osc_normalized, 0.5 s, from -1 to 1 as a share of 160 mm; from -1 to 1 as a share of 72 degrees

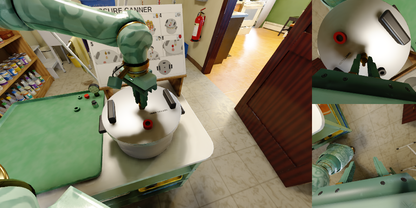R 369 -369 196, 0 0 -100, 43 -90 0, 54. L 440 179 185, 0 0 -100, 38 92 0, 20. Base. Head 21 46. Camera 185 28 475, 65 24 -72, 35 -94 0

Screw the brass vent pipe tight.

[0.000, 0.000, 0.000, 0.000, 0.000, 0.000, 0.02, 0.002, -0.001, 0.001, 0.001, -0.002, 0.053, 0.30, 0.000, 0.000, 0.000, 0.000, 0.000]
